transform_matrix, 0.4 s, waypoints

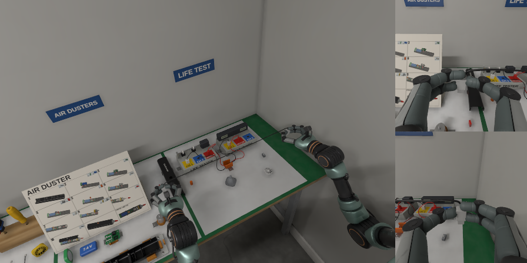R 695 -281 999, 99 -2 -14, -1 -100 5, 7, tips 0 -14 130, 12 6 129, -12 13 132. L 696 341 1003, 99 0 -13, -1 -100 -5, 5, tips 0 15 129, 12 -1 130, -12 -13 130. Base. Camera 120 368 1731, 71 -26 -65, -43 -89 -12
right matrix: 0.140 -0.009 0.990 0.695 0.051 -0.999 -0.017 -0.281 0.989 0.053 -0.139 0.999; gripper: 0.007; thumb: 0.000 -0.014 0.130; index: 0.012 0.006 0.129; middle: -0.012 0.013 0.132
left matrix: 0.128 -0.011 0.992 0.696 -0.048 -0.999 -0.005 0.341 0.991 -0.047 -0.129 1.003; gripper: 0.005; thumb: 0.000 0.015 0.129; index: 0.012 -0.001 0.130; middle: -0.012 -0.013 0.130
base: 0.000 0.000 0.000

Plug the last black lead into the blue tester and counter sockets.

right matrix: 0.142 -0.010 0.990 0.694 0.055 -0.998 -0.018 -0.280 0.988 0.057 -0.141 1.000; gripper: 0.000; thumb: 0.000 0.001 0.121; index: 0.012 0.000 0.125; middle: -0.012 -0.001 0.124
left matrix: 0.130 -0.010 0.991 0.695 -0.048 -0.999 -0.004 0.343 0.990 -0.047 -0.131 1.003; gripper: 0.000; thumb: 0.000 0.001 0.120; index: 0.012 0.008 0.123; middle: -0.012 -0.001 0.124
base: 0.019 -0.023 -0.008
